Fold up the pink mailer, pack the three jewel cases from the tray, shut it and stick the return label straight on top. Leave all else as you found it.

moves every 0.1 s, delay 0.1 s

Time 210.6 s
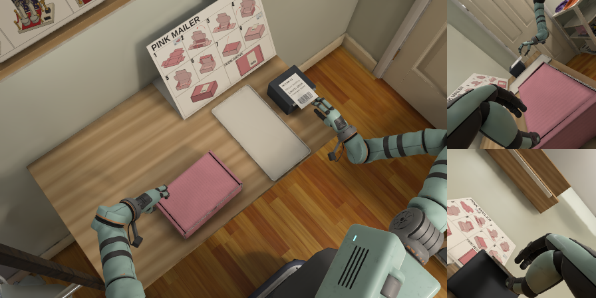C569 R574821411444543571474410534023t512521604i518557605m503557605e661777361 L452809329514598515434521428036t513485604i517436605m503436605e457743247

L500499498
hold
hold
hold
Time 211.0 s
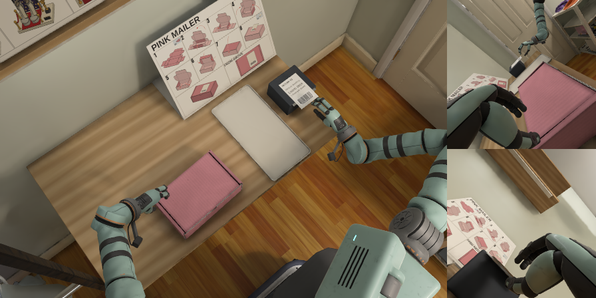C569 R574821411444543571474410534023t512521604i518557605m503557605e661778361 L452809329514598515434521428036t513485604i517436605m503436605e457743247

R494500506501499500500
R489501513
R488500515
R489499512
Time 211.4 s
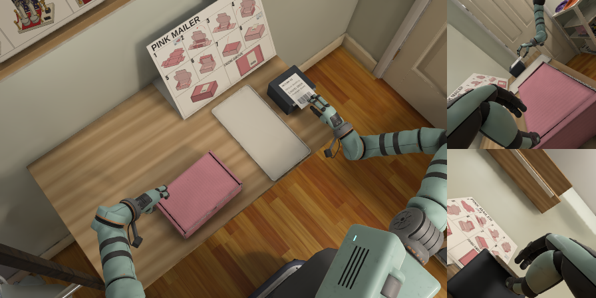C569 R570822415443542571474409533023t512521604i518557605m503557605e659780362 L452809329514598515434521428036t513485604i517436605m503436605e457743247

R494497507
hold
hold
hold
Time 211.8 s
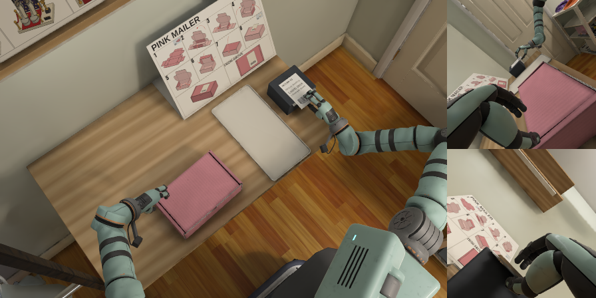C569 R568821418444542571473409533023t512521604i518557605m503557605e657781363 L452809329514598515434521428036t513485604i517436605m503436605e457743247

R500499499t500503500i500498500m500497500
Rt500505500i500496500m500495500
Rt500505500m500495500
Rt500504500i500496500m500495500
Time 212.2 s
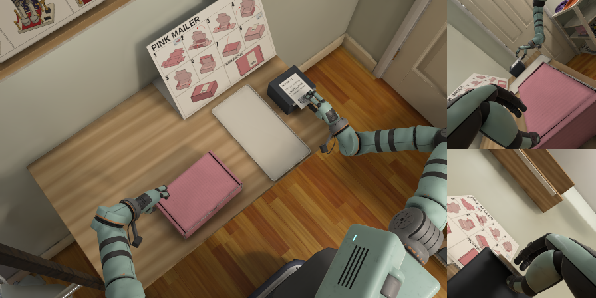C569 R568822418444542571473409533017t513524604i518555605m503554605e657782363 L452809329514598515434521428036t513485604i517436605m503436605e457743247

Rt500504500i500496500m500495500
Rt500504500i500496500m500494500
Rt500504500i500496500m500494500
Rt500504500i500496500m500494500
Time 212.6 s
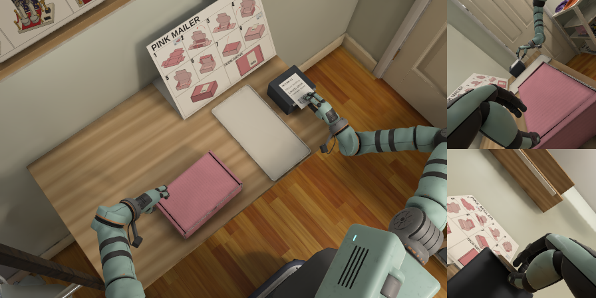C569 R568822418444542571473409533007t513529604i518550605m503548606e657782363 L452809329514598515434521428036t513485604i517436605m503436605e457743247

Rt500504500i500496500m500495499
Rt500504500i500495500m500498499
Rt500499500i500495500m500499499
Rt500501499i500498500m500498499
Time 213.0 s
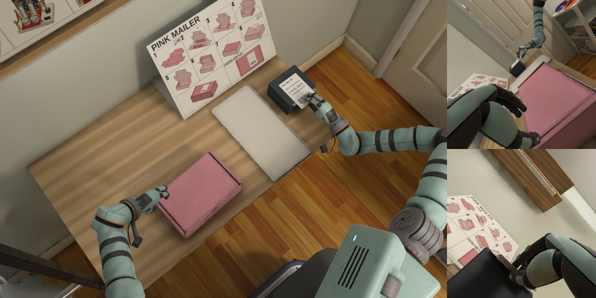C569 R568821418444542571473409533001t513532605i518545605m503545606e657782363 L452809329514598515434521428036t513485604i517436605m503436605e457743247

Rt501506498i500498499m501496499
Rt501512496i499496497m501495498
R500497499t501513496i499494497
R499491500m500494497
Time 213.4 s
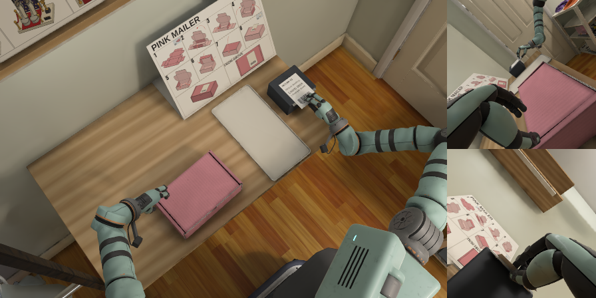C569 R568821418444542571473409533000t513533604i517544605m504544606e657782363 L452809329514598515434521428036t513485604i517436605m503436605e457743247

R498484502
R496478504 L500498499
R495473505i500494497m500494497
R494469505e498485502
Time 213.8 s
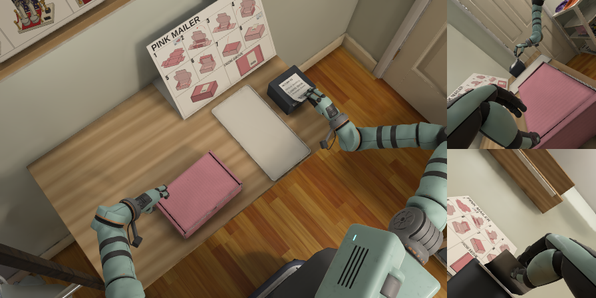C569 R567814420444542571473409533000t513535604i517544605m503544606e658778363 L452809329514598515434521428036t513485604i517436605m503436605e457743247

R493466503e498482502
R488465494
R482467483
R475477473500499501500
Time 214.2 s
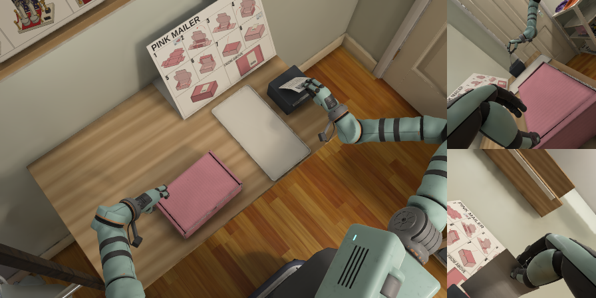C569 R562800419444542571473409533000t513535604i517544604m503543605e657771364 L452809329514598515434521428036t513485604i517436605m503436605e457743247

R470489466501499501500
R468495463501499501500e479518511
R467498463501498501500e474519512
R466499462502498501500
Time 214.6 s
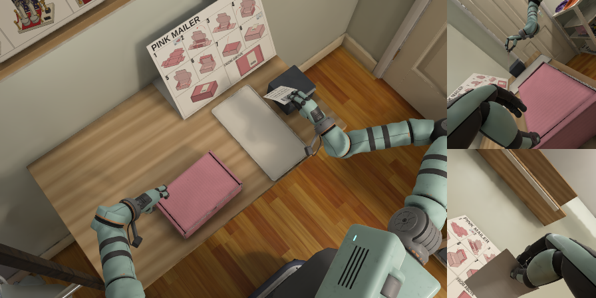C569 R548796405442541571474409532000t513535604i517544604m503543605e652774367 L452809329514598515434521428036t513485604i517436605m503436605e457743247

R466499462
R467498462501499501500e464528508
R467498462e461526506
R467499462501498501500e459527502
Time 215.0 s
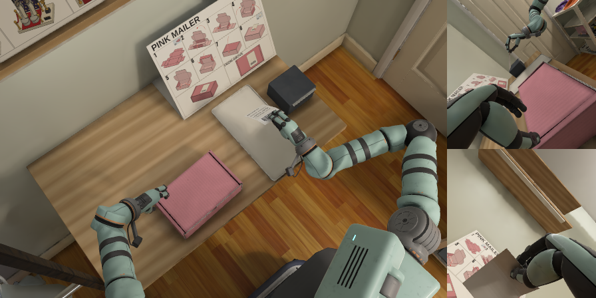C569 R533796388441539570475408530000t513535604i517544604m503543605e638786371 L452809329514598515434521428036t513485604i517436605m503436605e457743247

R467499462501498501500e457526499
R467499463501499501500e455525496
R467499463501499501500e454523492
R467498462501498501500e454520489
